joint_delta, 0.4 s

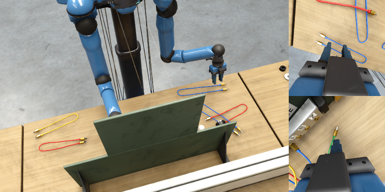R joints -5 9 96 -10 -90 32, 551 -214 80, 28 -15 -95, -48 -88 0, 0. L joints 59 -4 122 12 -108 -44, 297 491 133, 25 4 -97, 17 -99 0, 37. Torso joints 833. Base. Camera 1206 -140 1473, -57 10 -82, 24 97 -6

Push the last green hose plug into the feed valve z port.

R473555405430491752537 L501499501500500500500 B500500500
